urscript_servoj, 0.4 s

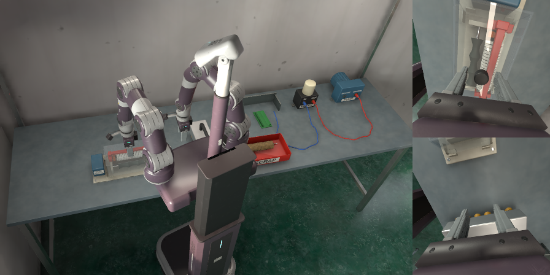R joints -26 18 33 117 3 12 128, 320 -61 1007, 0 1 -100, 97 -25 0, 55. L joints 3 21 42 102 -1 14 -107, 379 208 972, 0 0 -100, 97 -25 0, 60. Torso joints 838. Base. Camera -791 550 2411, 55 -38 -75, -50 -86 7
servoj([-0.4509, 0.3086, 0.5714, 2.0393, 0.0456, 0.2117, 2.2322]) # right
rq_move(107) # right
servoj([0.0573, 0.3732, 0.7294, 1.7860, -0.0167, 0.2467, -1.8687]) # left
rq_move(93) # left
set_torso([0.838])
set_base([0.000, 0.000, 0.0000])

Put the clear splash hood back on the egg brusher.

servoj([-0.4512, 0.3076, 0.5716, 2.0406, 0.0454, 0.2110, 2.2327]) # right
servoj([0.0559, 0.2556, 0.6751, 1.8536, -0.0118, 0.3503, -1.8726]) # left
